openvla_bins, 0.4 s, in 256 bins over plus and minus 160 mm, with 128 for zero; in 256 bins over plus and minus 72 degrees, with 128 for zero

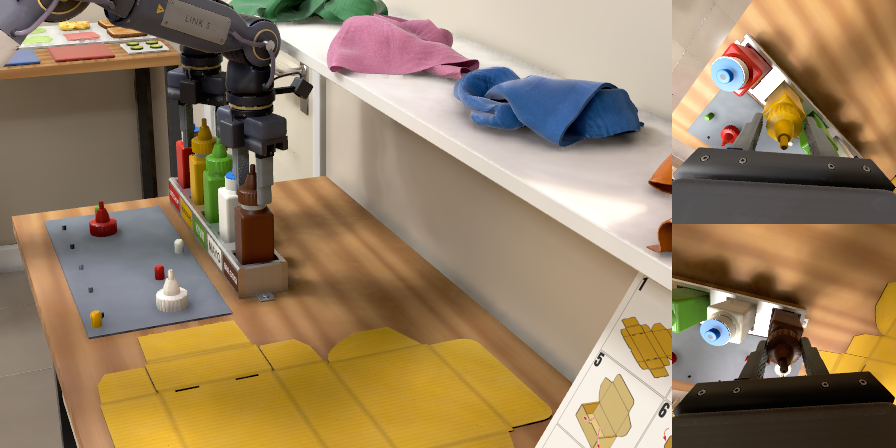R -122 -48 1522, 0 93 37, 65 29 -71, 44. L -221 -138 1750, 0 93 37, 89 17 -42, 56. Base. Camera 678, 0 -93 -37

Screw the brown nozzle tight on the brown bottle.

128 128 128 127 212 161 87 129 128 128 129 44 95 130 128 128 128
